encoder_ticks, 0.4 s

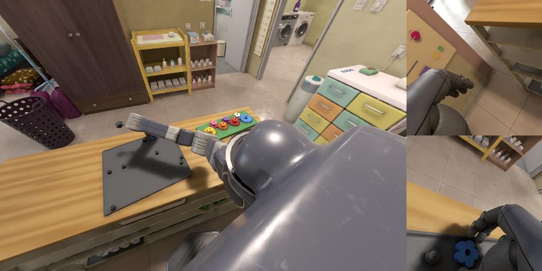R joints 23 56 -57 55 9 -81 72, 659 -276 826, 0 0 -100, 65 -76 0, 43, tips 15 17 125, 24 75 125, 7 76 125, -10 40 66, -22 39 60. L joints 107 4 -61 127 12 -92 -10, 331 410 875, 0 0 -100, -87 -50 0, 96, tips 15 12 123, 21 -106 124, 4 -106 125, -13 -107 122, -28 -104 102. Torso joints 561. Base. Head -50 48. Camera 84 -60 1421, 43 -51 -74, -76 -65 0
2305,2684,1403,2678,2149,1128,2869,43,15,17,125,24,75,125,7,76,125,-10,40,66,-22,39,60,3263,2089,1354,3489,2182,1002,1929,96,15,12,123,21,-106,124,4,-106,125,-13,-107,122,-28,-104,102,561,0,0,2048,1484,2592

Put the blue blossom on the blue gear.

2308,2656,1395,2733,2130,1093,2892,44,15,17,125,23,76,125,7,76,125,-10,40,66,-21,39,60,3262,2090,1354,3489,2182,1002,1930,96,15,12,123,21,-106,124,4,-106,125,-13,-107,122,-28,-104,102,561,0,0,2048,1484,2592
